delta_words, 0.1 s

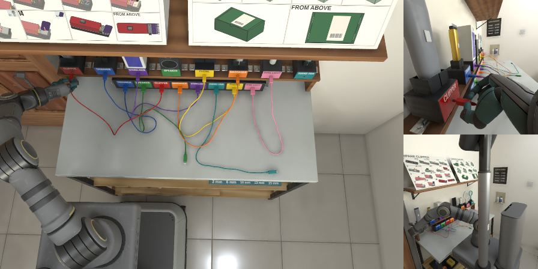R -462 1013 512, 16 64 75, 99 -9 -13, 2, tips 14 26 91, 16 44 92, 6 38 52. Base. Camera 1145, 0 96 29, 100 0 0

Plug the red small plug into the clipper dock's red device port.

R away 3 close 2t502516492i503485489m500500500 B500500500
